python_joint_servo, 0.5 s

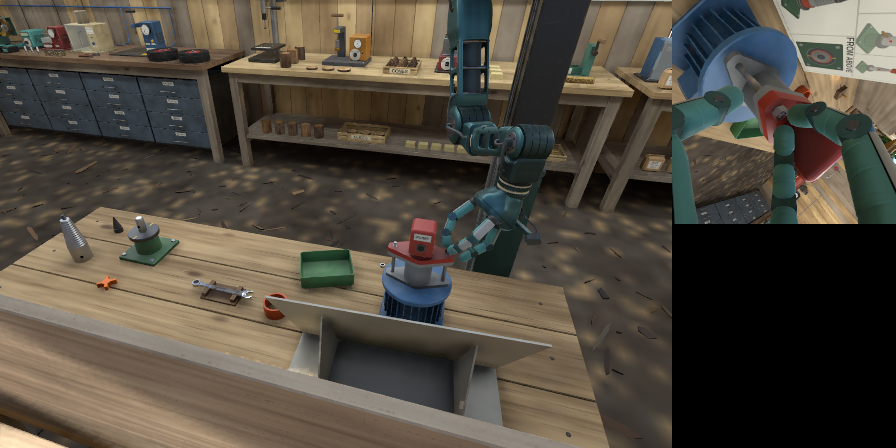R joints -114 17 93 -4 -109 81, 17 415 214, 59 36 -72, 61 37 70, 31, tips 0 -46 152, 11 6 152, -11 6 152. Torso joints 834. Base. Camera 50 1076 692, 27 -78 -56, -95 -32 -1
arm.servo_j([-1.983, 0.297, 1.623, -0.074, -1.909, 1.412])
arm.gripper.move(0.031)
arm.move_thumb(0.000, -0.046, 0.152)
arm.move_index(0.011, 0.006, 0.152)
arm.move_middle(-0.011, 0.006, 0.152)
torso.move(0.834)
base.move(0.000, 0.000, 0.000)

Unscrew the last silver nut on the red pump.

arm.servo_j([-1.877, 0.699, 0.923, -0.043, -1.677, 2.471])
arm.gripper.move(0.033)
arm.move_index(0.013, 0.007, 0.153)
arm.move_middle(-0.013, 0.007, 0.152)
